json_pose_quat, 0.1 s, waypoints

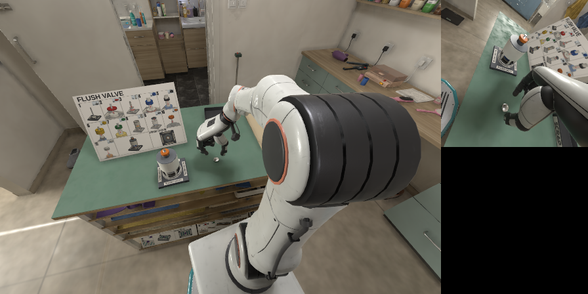R 475 -24 68, -1 -14 -99, 50 86 -13, 34, tips 21 29 176, 22 105 178, 9 63 99, -14 58 90, -31 56 81. Camera 14 127 647, 62 -25 -75, -37 -93 0
{"arm": {"position": [0.475, -0.024, 0.068], "rotation": [0.012, 0.259, 0.963, -0.070], "gripper": 0.034, "thumb": [0.021, 0.029, 0.176], "index": [0.022, 0.105, 0.178], "middle": [0.009, 0.063, 0.099], "ring": [-0.014, 0.058, 0.090], "little": [-0.031, 0.056, 0.081]}}

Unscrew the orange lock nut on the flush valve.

{"arm": {"position": [0.473, -0.002, 0.088], "rotation": [0.018, 0.280, 0.954, -0.105], "index": [0.021, 0.104, 0.178], "middle": [0.009, 0.063, 0.102], "ring": [-0.014, 0.058, 0.094], "little": [-0.030, 0.056, 0.084]}}
